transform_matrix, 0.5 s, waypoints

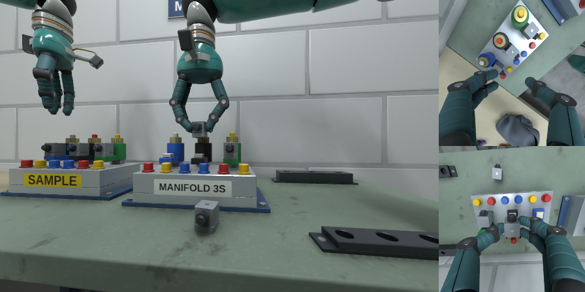R 465 77 146, -1 0 -100, 1 100 0, 19, tips 0 -18 145, 12 18 146, -12 18 146. L 463 398 194, 1 0 -100, -77 -63 -1, 45, tips 0 31 145, 12 -31 147, -12 -31 146. Base. Head 6 0. Camera 183 10 105, 99 10 0, 10 -99 0
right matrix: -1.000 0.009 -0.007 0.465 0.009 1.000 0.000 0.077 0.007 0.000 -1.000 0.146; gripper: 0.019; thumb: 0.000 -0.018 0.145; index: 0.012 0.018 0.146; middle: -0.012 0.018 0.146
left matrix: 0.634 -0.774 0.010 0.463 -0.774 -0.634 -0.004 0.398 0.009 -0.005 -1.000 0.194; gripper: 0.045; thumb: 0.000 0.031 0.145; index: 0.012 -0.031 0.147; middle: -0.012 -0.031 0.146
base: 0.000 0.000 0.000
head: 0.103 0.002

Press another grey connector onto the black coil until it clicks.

right matrix: -1.000 0.009 -0.004 0.465 0.009 1.000 0.007 0.077 0.005 0.007 -1.000 0.123; gripper: 0.004; thumb: 0.000 0.000 0.137; index: 0.012 0.003 0.140; middle: -0.012 0.003 0.140
left matrix: 0.634 -0.773 0.010 0.463 -0.773 -0.634 -0.004 0.397 0.009 -0.005 -1.000 0.194; thumb: 0.000 0.032 0.145; middle: -0.012 -0.030 0.146
head: 0.103 0.000
